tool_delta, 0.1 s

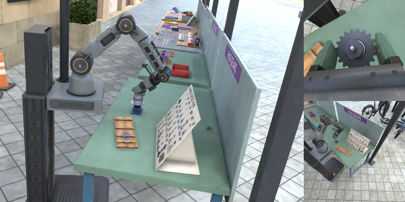R -5 616 1708, -69 64 34, 44 -1 90, 75. Base. Camera 1617, 4 37 93, 99 -11 0

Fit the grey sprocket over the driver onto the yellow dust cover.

R498500502500500500494
